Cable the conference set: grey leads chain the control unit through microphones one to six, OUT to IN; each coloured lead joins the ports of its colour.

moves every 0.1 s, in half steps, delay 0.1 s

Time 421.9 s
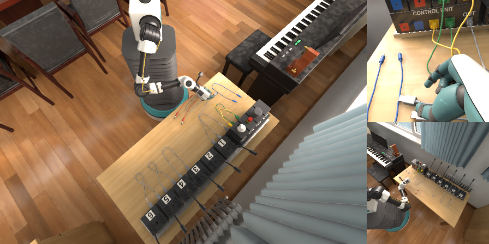C569 R555787418560571537552500415017t515524624i515570626m506544574r490541566l479539559e434756413

R543540526
R530538519500496500500
R513530511500498500500
R504520504
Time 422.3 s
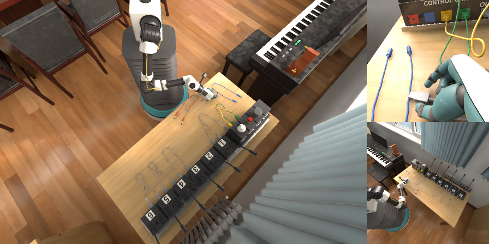C569 R561794422559571539555500416017t515524624i515570626m506544574r490541566l479539559e439764424

hold
hold
hold
Rt500504500i500495500
Rt499505500i500494500
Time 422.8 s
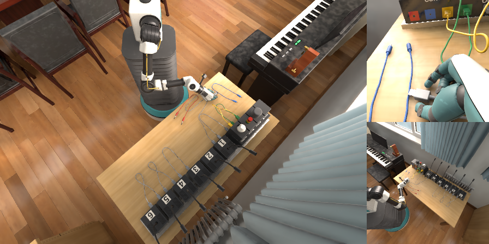C569 R561796422559571539555500416017t516524624i515569626m506544574r490541566l479539559e439764425

Rt499505500i500493500
Rt499505500i500493500
Rt499505500i500493500
R500500502t499505500i501493500
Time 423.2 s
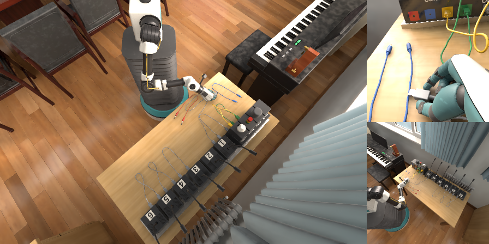C569 R561796422559571539555500416008t516530625i515561626m506544574r490541566l479539559e439764425

R500500502t500508498i502490497m500500499r500500499
Rt501519494i504480492m500500497r500500497l500501498
Rt502529489i505471487l501500497
R500488502t502530489i504471487m500500497r500500497l501500497
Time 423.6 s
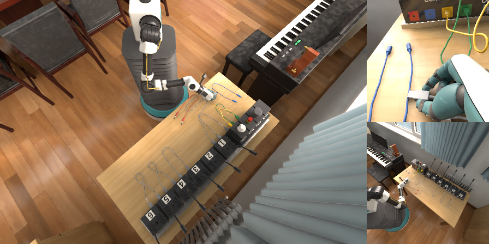C569 R561796422559571539555500416005t516531625i517558626m506544572r490541564l479540558e439764425

R500474500m500500497r500500497l501500498
R491450489500508500500t502527490i504473488m500500497l500500498
R478432476500518500500t502520493i502480492m500500497r500500497l500500498
R464424461500528500500t502515496i502485495m500500497l500500498
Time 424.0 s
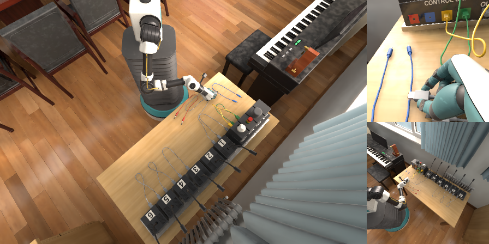C569 R560790420560571537552500415005t515531625i516558626m506544569r491540561l479539555e437761419

R458430454500534500500t502516495i503484494m500500497r499500497l500501498
R457440448500538500500t502519494i503481493m500500497l500501498
R457446448500538500500t502522493i503478491m500500497r500501498
R457450450500538500500t503524491i505476490m500501498l500501499
